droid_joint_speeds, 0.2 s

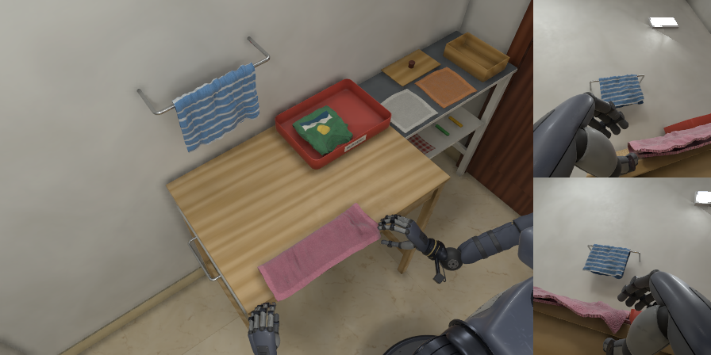R joints 33 38 -90 96 -100 -58 155, 481 -23 826, 70 65 -30, 39 1 92, 55, tips 15 12 124, 21 81 125, 4 82 126, -13 82 122, -28 85 109. L joints -14 24 31 81 142 -67 -92, 442 411 855, 73 -61 -30, -39 -2 -92, 35, tips 15 -22 124, 21 -72 125, 4 -72 126, -13 -72 122, -28 -74 109. Torso joints 668. Base. Camera 49 549 2099, 53 -24 -81, -50 -86 -8

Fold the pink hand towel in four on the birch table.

[0.01, -0.11, 0.03, -0.06, 0.04, 0.04, -0.06, 0.43, 0.000, 0.000, 0.000, 0.000, 0.000, 0.000, 0.000, -0.006, 0.000, 0.000, -0.006, 0.000, 0.000, -0.006, 0.004, 0.00, 0.00, 0.00, 0.00, 0.00, 0.00, 0.00, 0.64, 0.000, 0.000, 0.000, 0.000, 0.000, 0.000, 0.000, 0.000, 0.000, 0.000, 0.000, 0.000, 0.000, 0.000, 0.000, 0.000, 0.000, 0.000, 0.00]
